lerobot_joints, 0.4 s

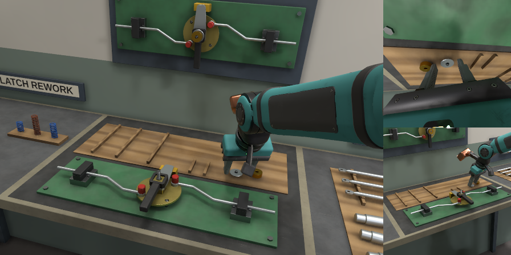R joints -25 -14 130 -4 41 8, 524 203 28, 39 14 -91, -32 95 0, 49. Camera -165 187 480, 87 18 -45, 23 -97 5
{"j1.pos": -24.7, "j2.pos": -14.5, "j3.pos": 129.5, "j4.pos": -3.6, "j5.pos": 40.5, "j6.pos": 8.1, "grip.pos": 45}

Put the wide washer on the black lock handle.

{"j1.pos": -24.6, "j2.pos": -13.7, "j3.pos": 129.9, "j4.pos": -3.6, "j5.pos": 39.3, "j6.pos": 8.1, "grip.pos": 45}
